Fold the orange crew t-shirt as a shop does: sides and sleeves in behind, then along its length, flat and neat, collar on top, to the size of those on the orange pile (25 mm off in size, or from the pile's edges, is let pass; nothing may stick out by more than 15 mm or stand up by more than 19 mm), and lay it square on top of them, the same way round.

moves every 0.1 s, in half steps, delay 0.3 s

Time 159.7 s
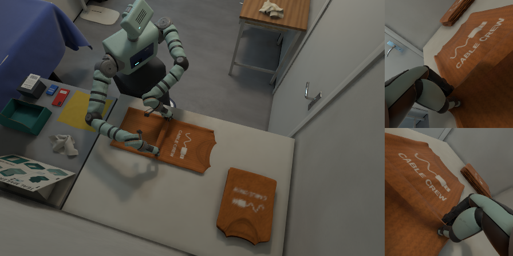C566 R449821347506600498596494473002t512525604i518539605m503540606e361788389 L465821404506600498404506528002t514475605i518459605m503460606e485765470

R517468498498500492500 L516470500498500492500
R517470498498500492500 L517470498498500492500
R517470498496500491500 L517470498498500492500
R515468497496500491500 L516470500496500491500
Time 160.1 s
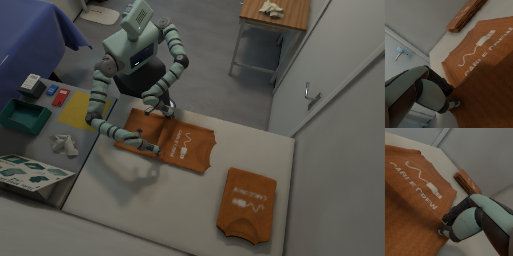C566 R453814346514599496595486472002t512525604i518540605m503540606e362787389 L469814403513599496405514528002t514475605i518459605m503460606e486760470

R514468499498500492500 L514468499496500491500
R516470500498500492500 L515468497498498492500i495529480
R517470498498500492500 L517470498498498492500
R517468498498500492500 L519470499498500492500
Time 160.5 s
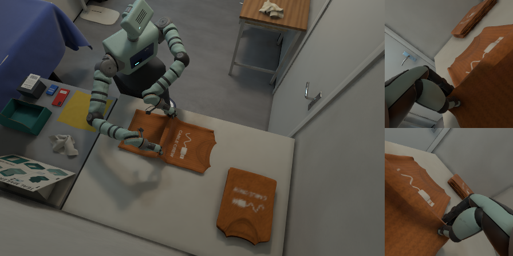C566 R456808345520598494594480473002t512525604i518540605m503540606e364786388 L472808402519598495406519528002t514475605i518459605m503460606e486757471

R517468498496500491500 L519470499498502492500
R517468498496500491500 L519470499496500491500
R517470498498500492500 L517470498496500491500
R519470499498500492500 L517468498498500492500
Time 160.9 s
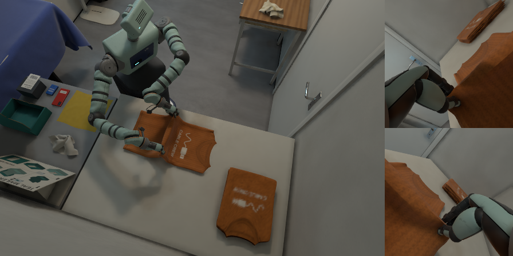C566 R460802344526596493593474473002t512525604i518540605m503540606e367785387 L476802400525597493407526527002t514475605i518459605m503460606e486753471

R519468499496500491500 L517468498498500492500
R517468498496500491500 L516470500498500492500
R512478500 L512480503
L505490503499500497500
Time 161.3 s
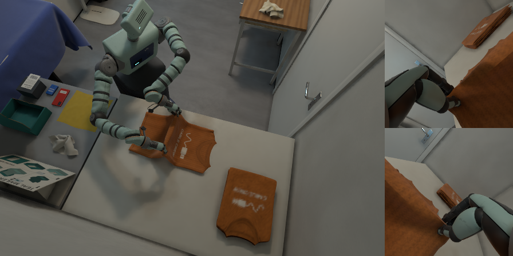C566 R465795342532594491590467474002t512526604i518540605m503540606e370784387 L481795399532594491409533527002t514474605i518459605m503460606e487750472

R501496503
hold
hold
hold
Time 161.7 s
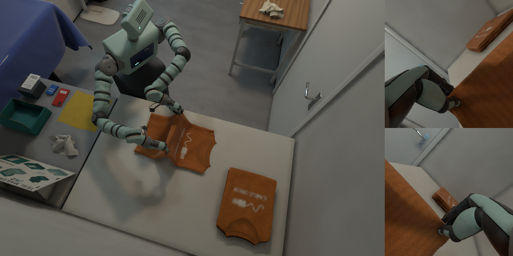C566 R468791341536593490589463474002t512526604i518540605m503540606e372784386 L484791398535593490411537527002t514474605i518459605m503459606e488748472

hold
R499496506 L500498507
hold
hold
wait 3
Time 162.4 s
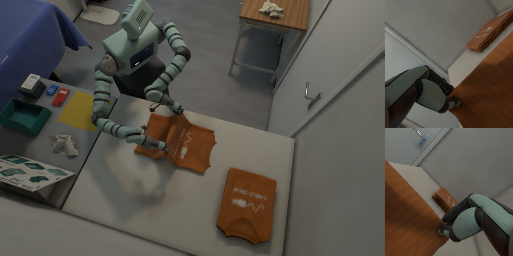C566 R468791342536593490589463474002t512526604i518540605m503540606e372784387 L484791399535593490411537527002t514474605i518459605m503459606e488748472

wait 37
R501494503 L501494503
R507482500499500497500 L506482501498500496500
R514472499499500495500 L513472501497500494500
R517466498498500492500 L519468499498498492500
R517466498498500492500 L519466499498498492500
R517466498497502494500 L517466498498500492500
R517466498495502493500 L517466498496500491500
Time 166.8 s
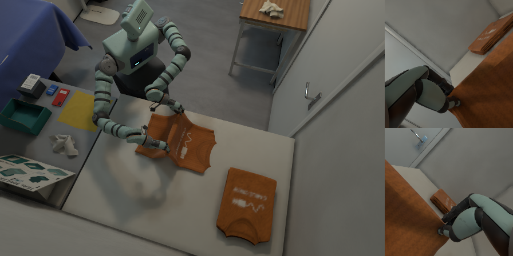C566 R470788341538592489588460475002t512526604i518540605m503540607e374783386 L486788398538592489412540526002t514474605i518458605m503459606e488747473

R519466499496500491500 L519468499495500493500
R519466499498500492500 L519468499497500494500
R517468498497500494500 L517468498498500492500
R517468498497500494500 L516470500
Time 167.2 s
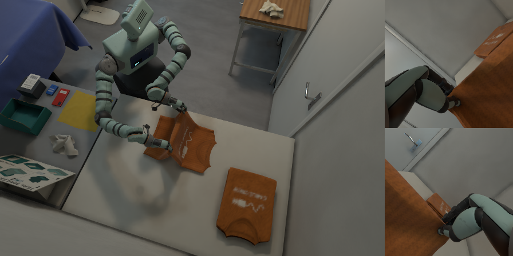C566 R474781340544589487586455475002t512526604i518540605m503541607e378781386 L490781396544589487414546525002t514474605i518458605m503459606e488745473

R517470498499500495500 L516470500499500495500
R516470500499500495500 L516470500497500494500
R514470499499500495500 L516470500497500494500
R517470498499500495500 L516470500499500495500
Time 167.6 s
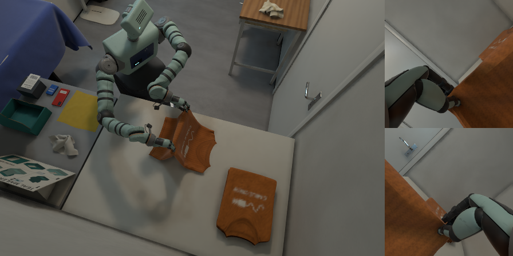C566 R478775338548587486583450476002t512526604i518540605m503541607e382779386 L495775395547587486416549524002t514474605i518458605m503459606e489743474

R517468498499502495500 L516470500499500495500
R516470500497502494500 L516472500499500495500
R513466501 L513468501499500495500
R511464502498500496500 L512464503497500494500
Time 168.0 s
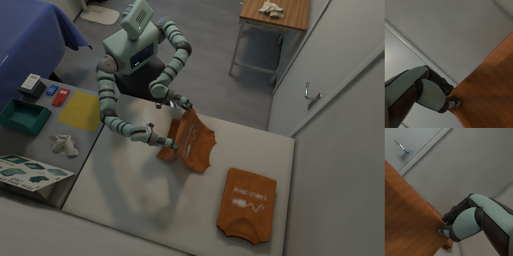C566 R482770337551585486582447476002t512526604i518540605m503541607e387776386 L498769394551585485418553523002t514474605i518458605m503459606e489741475

R511462504497500494500 L511462504497500494500
R510462503497500494500 L510464503499500495500
R511462502499500495500 L510464503499500495500
R511462502499500495500 L511464504499500495500
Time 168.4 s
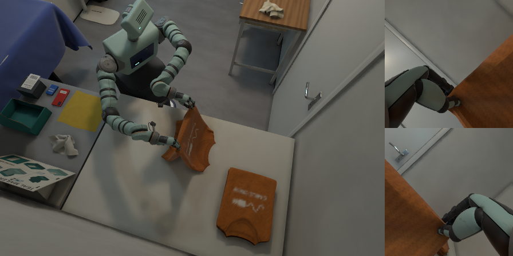C566 R485762336554583484579444477002t512526604i518540605m503541607e391773386 L502762393555582484421557523002t514474605i518458605m503459606e489739475

R511462504499500495500 L512464503499500495500
R511462504499500495500 L511464504497500494500
R507462504499502495500 L508462507
R503462506498502496500 L503462506498500496500
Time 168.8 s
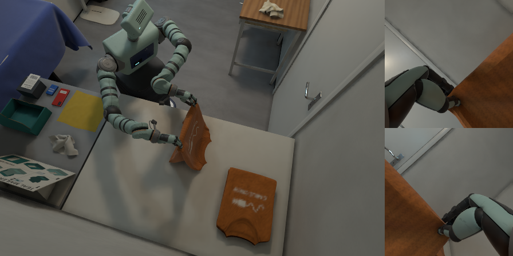C566 R488755336557580483577440478002t512526604i518540605m503541607e394769386 L505755393557580484423560522002t514474605i518458605m503459606e489736476

R500462507498500496500 L500464507498500496500
R500462507499500495500 L502464508499500495500
R502462508499500495500 L502464508
R502464508498500496500 L502464508498500496500
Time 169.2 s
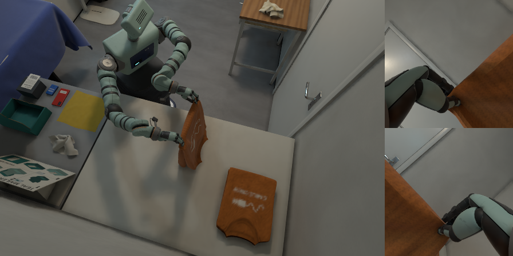C566 R490747336560578482575438478002t512526604i518541605m503541607e397765387 L506747393560578482425563521002t514474605i518458605m503459606e488733477

R502462508498500496500 L504464509499500495500
R502462508 L503464511
R499464509499500495500 L498464511498500496500
R496466511 L496464511498500496500
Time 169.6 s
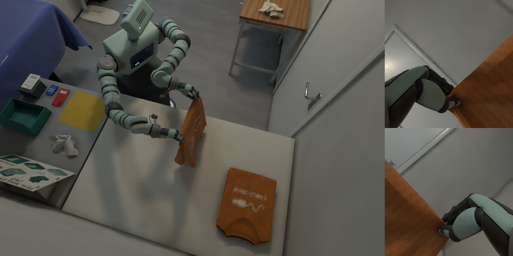C566 R491740337562576482573435479002t512526604i518541605m503541607e399761387 L507739393562576481427565521002t514474605i518458605m503459606e487731478

R495466513498500496500 L496466511499500495500
R495464513498500496500 L495468513
R494464510500500496500 L495468513498498496500
R494466510500500496500 L496466511499498495500
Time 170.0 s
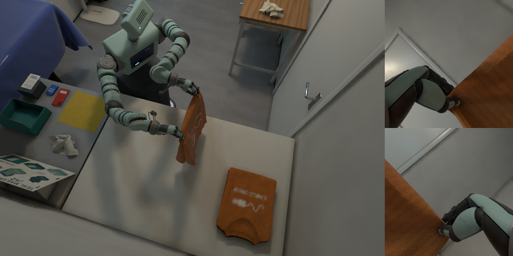C566 R491732338564574481571433479002t512526604i518541605m503541607e400758388 L507732395564574481429567521002t514474605i518458606m503459606e487728479

R496466511498500496500 L496466511499500495500
R496468511498500496500 L495468513m502517489
R497478510 L497480510499500497500
L499492506
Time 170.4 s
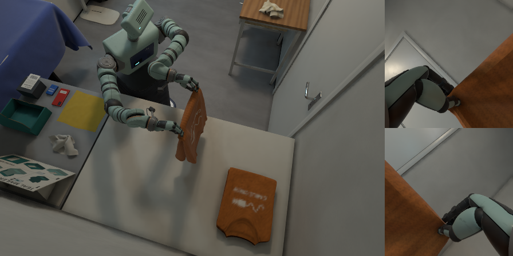C566 R490726339566572481569431480002t512526604i518541605m503541607e400755388 L506725396567572481431569520002t514474605i518458606m503459606e485725479

hold
hold
hold
hold
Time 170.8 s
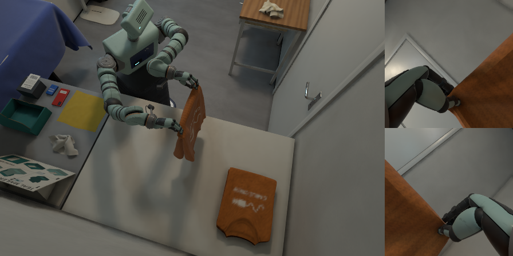C566 R489722340567571480569430480002t512526604i518541605m503541607e400753388 L506722397568571481432570519002t514474605i518458606m503459606e485723480

hold
hold
hold
hold
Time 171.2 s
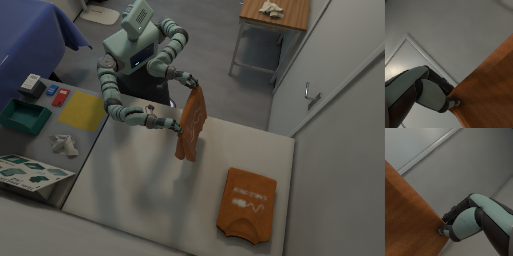C566 R489722340567571481569430480002t512526604i518541605m503541607e400753388 L506722397568571481432570519002t514474605i518458606m503459606e485723480

hold
hold
hold
hold
hold
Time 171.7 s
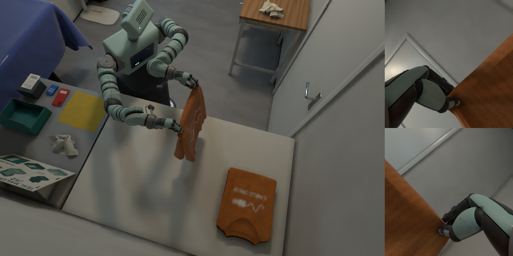C566 R489722340567571481569430480002t512526604i518541605m503541607e400753388 L506722397568571481432570519002t514474605i518458606m503459606e485723480

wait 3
R501496510501502498500 L504498509500502500500
R503498515499504497500 L511500513500504500500
R508498518498506499500 L521500516498506499500e529496517
R512496523499508497500 L528496519498508499500
R515496530499510497500 L535496523499510497500
R518496533499512497500 L542498524499512497500
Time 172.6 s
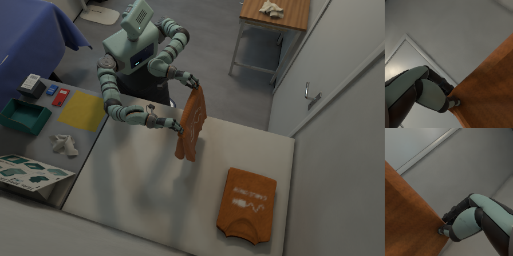C566 R490723341568571479568429479002t512526604i518541605m503541607e400754388 L507723398567571480432570521002t514474605i518458606m503459606e487723481

R516496532498510496500t507542475 L540496523499512497500
R515496530498510496500 L536496521498510496500
R515496527499510497500 L533496519498510496500
R514496529499510497500 L535498520498510499500
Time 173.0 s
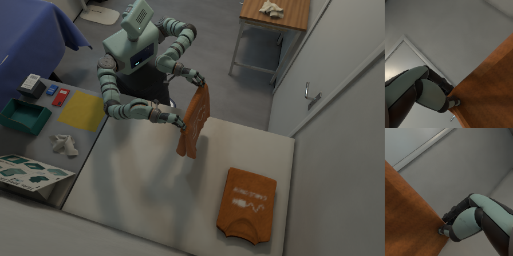C566 R493723346567570474565428474002t512526604i518541605m503541607e399756388 L514723401567570474435572525002t515474605i518458606m503459606e497722488

R516496532499510497500 L539498520498512499500
R518496533498512496500 L541496521499512497500e535504539
R520496534498514496500 L543496522499512497500e534506538
R520496534499512497500 L543496522498512496500e534510538
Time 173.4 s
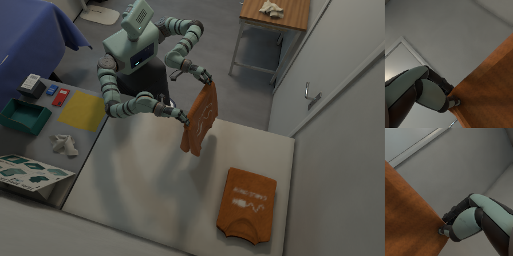C566 R497723351566568468561426470002t512527604i518541605m503541607e400757388 L523723404566568468439573530002t515473605i518458606m503459606e506723495

R520498534498512499500 L543496522498514496500e533510540
R520498537497514498500 L543496522498514496500
R520496537498514496500 L544498520497514498500
R520494537498514496500e529498514 L544496520497514498500
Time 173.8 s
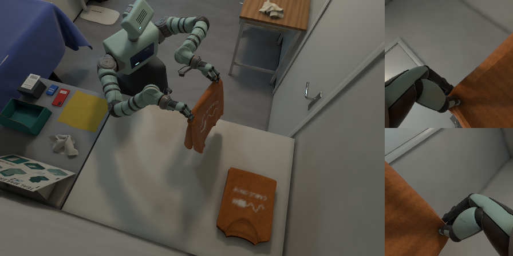C566 R501723357564566461556425465002t512527604i518540605m503541607e404759389 L532723408564566461444575535002t515473605i518457606m503460606e514724504

R520496537498514496500m502482488 L544496520498512496500
R522500534498512496500 L541498517498512496500
R522500534497512498500 L541500517497514498500
R519496536498514499500 L538496517497514498500
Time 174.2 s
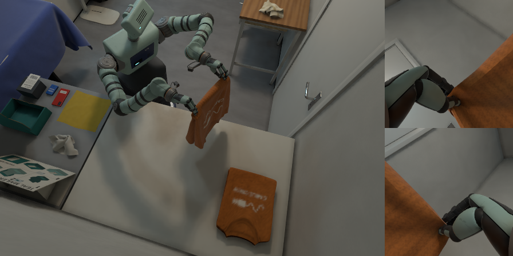C566 R506722365561564453550423461002t511527604i518540605m503541607e410759392 L542722412561564453449577539002t514474605i518458605m503460606e521726514

R515494534499512497500 L534494517497512498500
R514496531497510498500i495472481 L529494517497510498500
R515496527497510498500 L530496515499510497500
R516498528498512499500 L532498512499510497500e507508516
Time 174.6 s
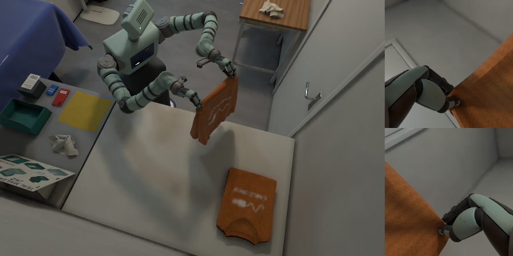C566 R510723371558562447546422458002t511527604i518540605m503541607e417759396 L550723414557563447454578542002t514474605i518458605m503460606e525729522

R518498533498512496500 L534498513497512498500e506506517
R520496534498512496500 L537496516497512498500
R519496532497512498500 L532496516497512498500
R513496526498510499500 L525494512497510498500
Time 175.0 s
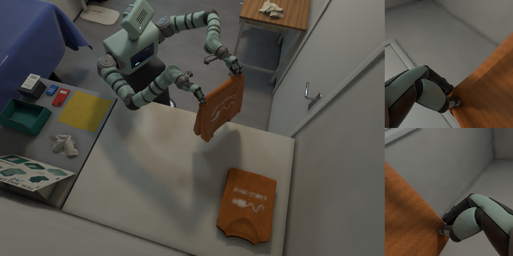C566 R515723378553561441541420455002t511527604i518540605m503541607e424759401 L559723417553561441459579545002t515474605i518458605m503460606e527731527

R507496520498506499500 L515496506498506499500
R501496510498504499500 L507496504
R498498503 L501496503500502500500
hold
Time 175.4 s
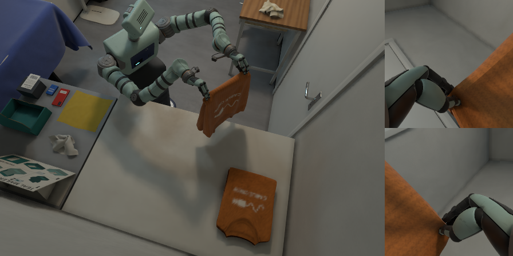C566 R519723384549559436536419454002t511527604i518540605m503541607e430759407 L566723420549559436464581546002t515474605i518458605m503460606e529732532

hold
hold
hold
R494496499 L494496499
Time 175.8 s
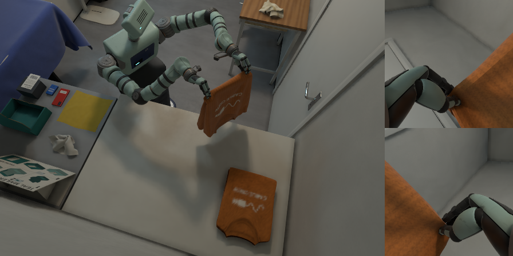C566 R520723385548558434534419453002t511527604i518540605m503541607e432758408 L568723421547559434465581547002t515474605i518458605m503460606e529733533

R492496498e493494496 L493496496
hold
L493494500
hold
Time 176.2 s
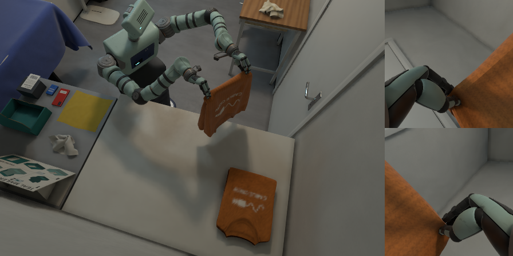C566 R520723385548558434534419453002t511527604i518540605m503541607e432758408 L568723421547559434465581547002t515474605i518458605m503460606e529733532

L497496501
hold
R495494501 L495494501
Re503502499 Le501506494
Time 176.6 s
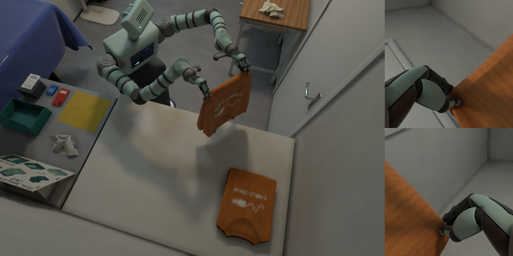C566 R520723385548558434534419453002t511527604i518540605m503541607e431758407 L568723420547559434465581547002t515474605i518458605m503460606e529732532

R495494501e508508498 L495492501e502512492
Re511512497 Le503516490
R496494500e513512498 L497494501e503520490
Re515514497 L496490502499500497500e504522489
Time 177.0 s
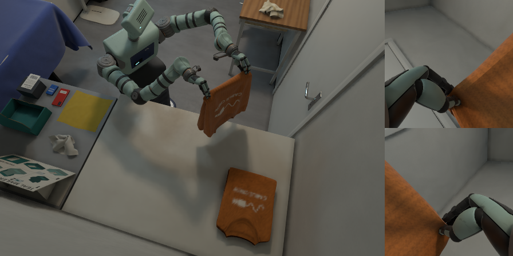C566 R520722385548558434534419453002t511527604i518540605m503541607e431758407 L567722420547559434465581547002t515474605i518458605m503460606e529732532

R494492503e518518497 Le505526487
Re520520498 Le504530484
Re522520499 L495492501e505532482
Re521520500 Le505534482
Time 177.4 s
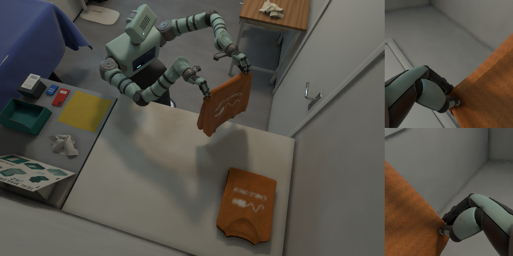C566 R520722385548558434534419453002t511527604i518540605m503541607e434761407 L568722420547559434465581547002t515474605i518458605m503460606e530736531

Re519518499 L495494501e506534481
Re517516498 Le505534480
R495496501e516518500 L495496501e506534478
Re513516501 Le505530480
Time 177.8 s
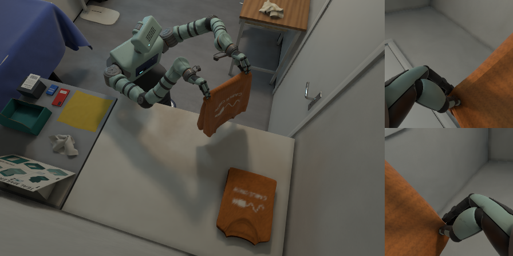C566 R520723385548558434535419453002t511527604i518540605m503541607e438765406 L568722420548558434466581547002t515474605i518458605m503460606e531743529

R495496501e509512501 L496496500e504522481
R495500501e507512500 Le504520484
Re506510501 L496496500
hold
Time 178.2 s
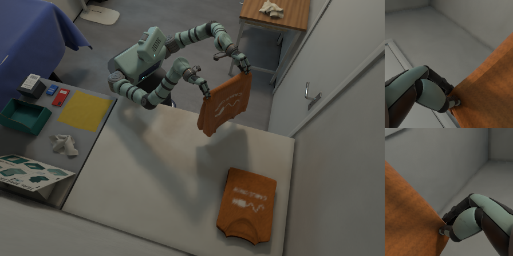C566 R520722385548558434535419453002t511527604i518540605m503541607e442769407 L568723420548558434466581547002t515474605i518458605m503460606e532750526

hold
L497500501
hold
hold
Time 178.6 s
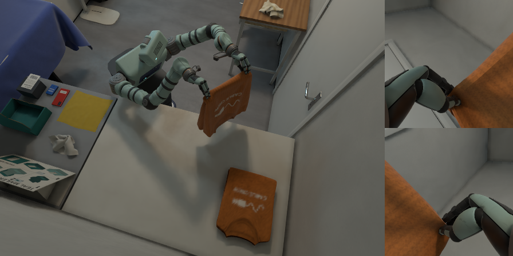C566 R520722385548558434534419453002t511527604i518540605m503541607e443770407 L568722420548558434466581547002t515474605i518458605m503460606e532752525

hold
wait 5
Le508518482
Le518540469
L496498500e521550464
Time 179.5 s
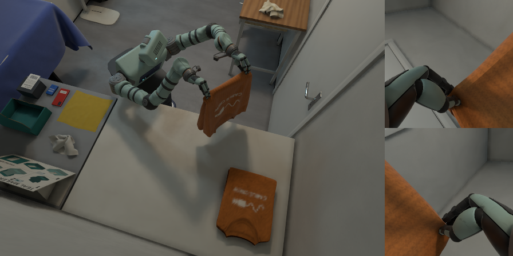C566 R520723385548558434534419453002t511527604i518540605m503541607e443770407 L568723420548558434466581547002t515474605i518458605m503460606e532752525

Le517548462
Le514550455
L496496500e511550449
Re502504501 Le504550445
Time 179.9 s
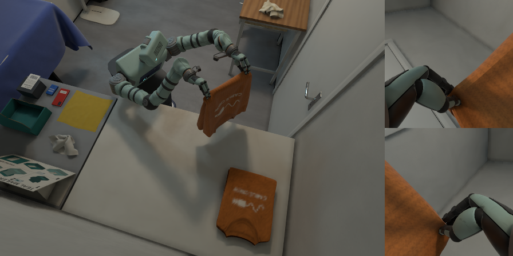C566 R520723385548558434534419453002t511527604i518540605m503541607e444771407 L568723420548558434466581547002t515474605i518458605m503460606e535759521

Re495496497 Le501550443
Le493546436
Le486548432
Le479540432
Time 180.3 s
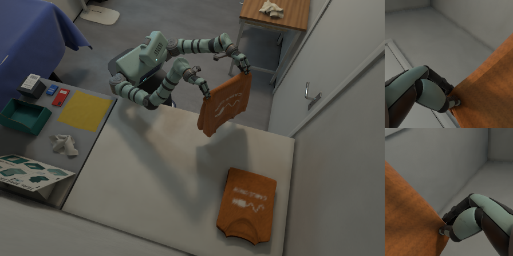C566 R520723385548558434534419453002t511527604i518540605m503541607e444771407 L568722420547558434466581547002t515474605i518458605m503460606e537769511

Le473532434
L495496501500498500500e473526443
L496496500e483512469
hold
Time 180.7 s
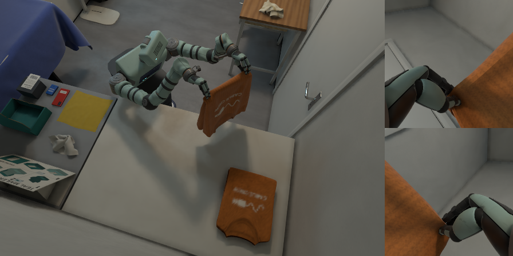C566 R520723385548558434534419453002t511527604i518540605m503541607e443770407 L568723420547558434466581547002t515474605i518458605m503460606e535778498

hold
hold
hold
hold
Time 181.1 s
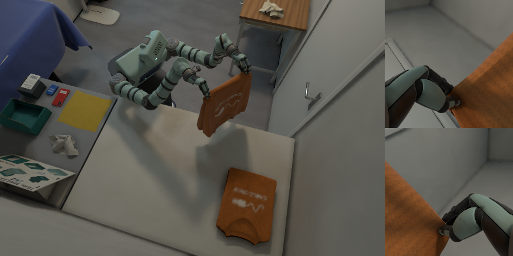C566 R520723385548558434534419453002t511527604i518540605m503541607e443770407 L568723420547559434465581547002t515474605i518458605m503460606e531781491

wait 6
L494490503498500499500e494504490
L491482504498500496500e482504471
L491480504498500496500e464506450
L494490503e451508437
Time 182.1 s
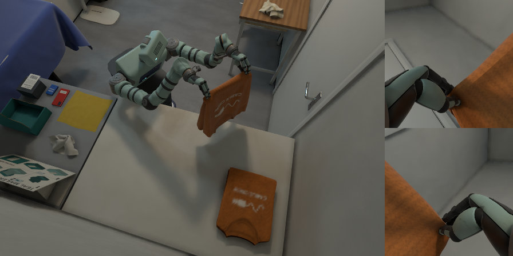C566 R520723385548558434534419453002t511527604i518540605m503541607e443770407 L568723420548559434465581547002t515474605i518458605m503460606e531781491

L498506499502498501500e450510443
L500514496503498502500e463508460
L499510497503498502500e483506481
Le496502495
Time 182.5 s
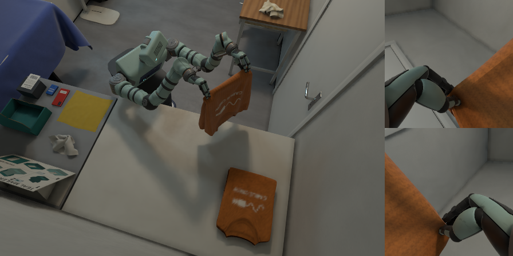C566 R520723385548558434534419453001t511527604i518540605m503541607e443770407 L567720421548557433467582546002t515474605i518458605m503460606e524782481

hold
hold
hold
hold
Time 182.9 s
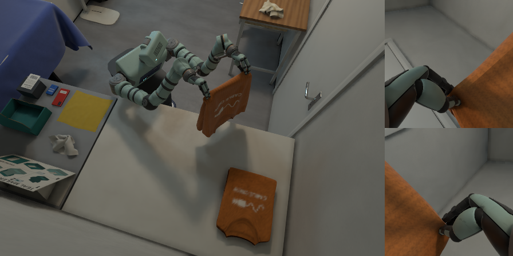C566 R520723385548558434534419453001t511527604i518540605m503541607e443770407 L568723420548559435465581547002t515474605i518458605m503460606e519783476

hold
L497496501
hold
L496496502
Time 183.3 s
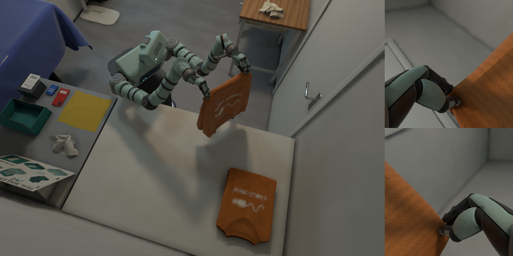C566 R520723385548558434534419453001t511527604i518540605m503541607e443770407 L568723420548559435465581547002t515474605i518458605m503460606e519783476

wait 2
Li495530480
B501501499
B503504496
B506509493
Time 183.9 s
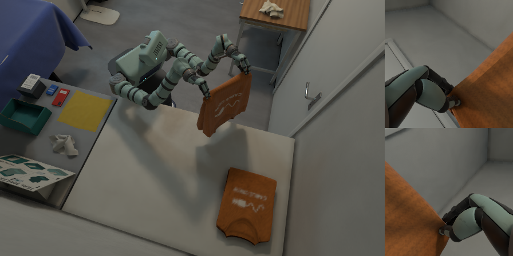C566 R520723385548558434534419453001t511527604i518540605m503541607e443770407 L568723420548559435465581547002t515474605i518458605m503460606e519783476

B510514489
B514518484
B518523480
Ri495472481 B521527477
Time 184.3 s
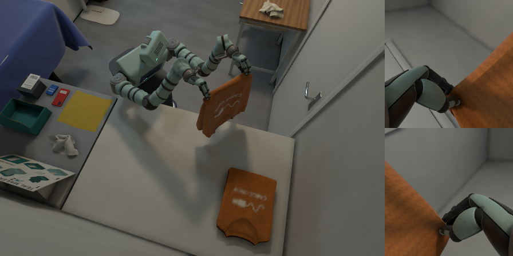C566 R520722383547558434533419453001t511527604i518540605m503541607e444770406 L569722418547559434466581548002t515474605i518458606m503460606e520783475

B524531474
Rt508542475 B527535471
B530538467
L501498503 B532541464
